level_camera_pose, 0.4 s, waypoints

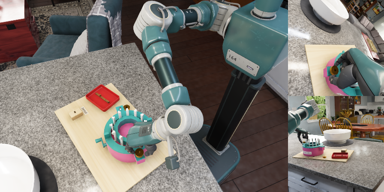R -16 613 307, -2 100 6, -99 -3 14, 17, tips 15 25 124, 15 70 126, 7 44 66, -10 41 59, -22 40 53. Base. Camera 721, 0 75 66, 100 1 0
R496653327498600506401497514017t500500500i500500500m500500500r500500500l500500500 B500500500

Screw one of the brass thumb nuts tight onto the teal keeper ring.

R496653327498600506422502438019t500499500i500501500m500500506r500500503l501498503
